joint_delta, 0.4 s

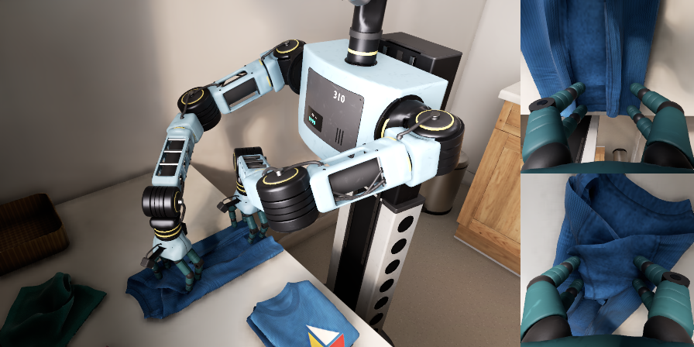R joints 68 14 -91 71 -105 76 -69, 491 -27 21, -4 6 -100, 60 -80 -7, 71, tips 18 -44 131, 19 43 131, -19 46 131, -19 -44 131. L joints 77 -5 -112 98 -106 72 28, 270 -95 29, 0 0 -100, 17 -99 0, 59, tips 18 38 131, 19 -37 131, -19 -38 131, -19 37 131. Torso joints 715. Base. Camera 628 626 759, -40 -73 -56, -89 46 3

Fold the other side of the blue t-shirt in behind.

R499500500498501498498501i500500501m500497500r500500500 L502501498502508511499492t500495500i500506500m500506500r500494500 B500500500
